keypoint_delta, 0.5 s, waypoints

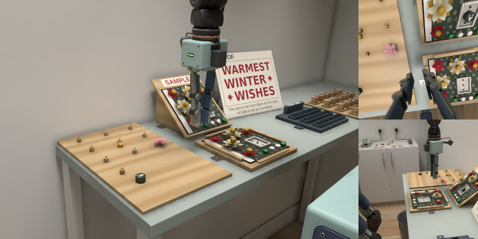R 63 270 784, 0 100 0, 69 0 73, 25. Base. Camera 363, 1 34 94, 100 -4 0

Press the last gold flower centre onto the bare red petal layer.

R326521490488499516510499485 B500500500
